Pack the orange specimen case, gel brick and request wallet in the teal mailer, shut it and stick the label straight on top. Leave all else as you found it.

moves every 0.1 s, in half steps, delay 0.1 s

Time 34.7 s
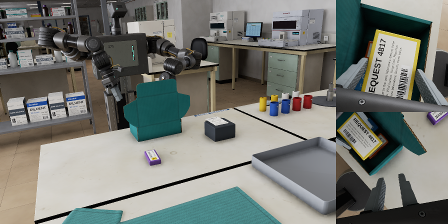C518 R430595598531595496485501401026e350514612 L470627615457588483463500593089e533561677

L503554493
L501544498
L500534500
L500524500500500498512
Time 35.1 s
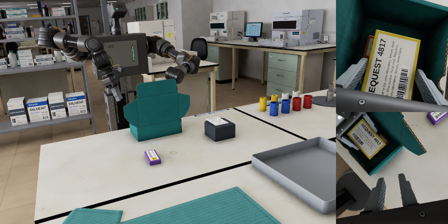C518 R430595598531595496485500401026e350514612 L470639613456588483464499593089e530567677

L500512500
hold
hold
L500494500
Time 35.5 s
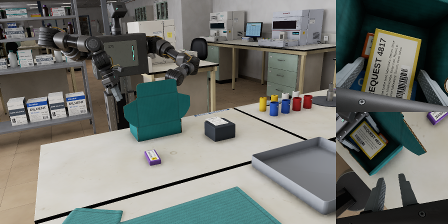C518 R430595598531595496485500401026e350514612 L470641613456588483464500593101e530568677

L500470502
L501440504500500500460
L505418511500498500460
L512412518502494500460
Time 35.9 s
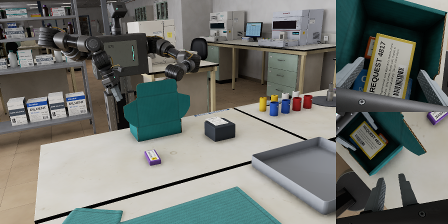C518 R431595598531595496485501401026e350514612 L471632614456588483463500593101e531565677

L543420525503484495500e542446521
L570434529506474492460e550440531
L583442530506470492460e555432543
R500500500 L585442531507470494468e551430542
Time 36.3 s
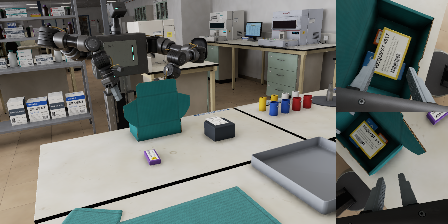C518 R430595598531595496485501401026e350514611 L482616619463591479450499587051e540553682

L583440532506472492500e545426543
L583442530506472492500e540422546
Re503492503 L583442530506470492500e531422546
L579446529508472492500e524428542
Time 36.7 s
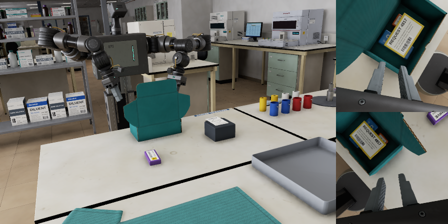C518 R430595598531595496485501401026e350514611 L500604625473593476432499573026e551537692

L561456525506478492500e516442533
L541472517503486495500e510462524
L520486508e503478512
L506494501502498500500
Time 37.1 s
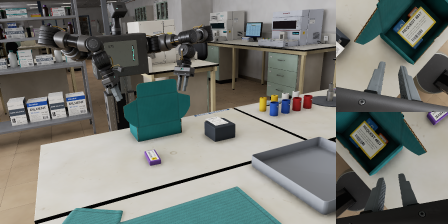C518 R430595598531595496485500401026e350512612 L512595630480595475422500563026e555525700

L500500498
hold
hold
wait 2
L498500499
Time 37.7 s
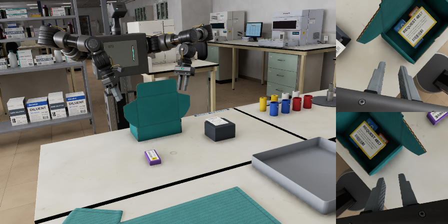C518 R430595598531595496485500401026e350512612 L512595630480595476422500562026e554524700

hold
hold
hold
R507478486498486511500 L505478486504514493500e477460479
R516454472496470519500 L509454469511530485500e448428453
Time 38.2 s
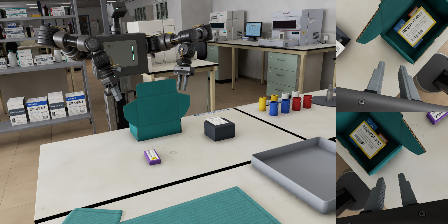C518 R430595598531595496485501401026e350512612 L512595630480595476422500562026e554524700

R522444462497460523500 L510444456514540480500e423416436
R524452455498458525500 L511454452516542480500e404416430
R531482448496458526500 L515482441515542478500e389440419
R535514447496460526500 L516512435513540478500
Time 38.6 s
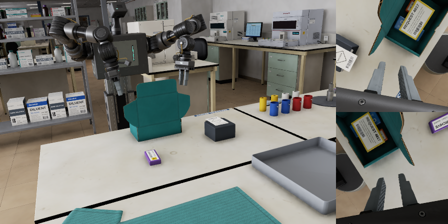C518 R434585590516599501512499401026e368502616 L514585621488599490441501581026e539507687

R532530451496468519500 L512528444510532483500
R525530465497480513500 L509530461508520490500
R512518483497490507500 L504518481505510495500
L499504496
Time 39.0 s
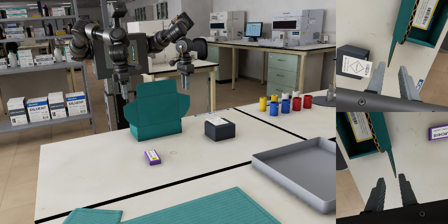C518 R441589580501600501535501406026e393506622 L517589610498600500462499593026e519507672

hold
hold
R500518500 L500518500
R502534500 L502536500
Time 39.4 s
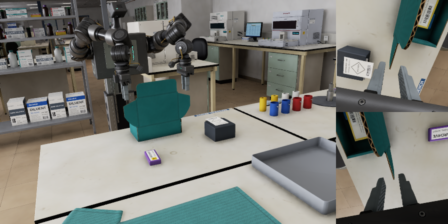C518 R441589580500600500536500407026e395507623 L516589609500600500463499593026e517508671

R500542500 L500544500
R500542500e499534488 L500542500
R498536500e499536488 L499536502
R498528500 L500526500
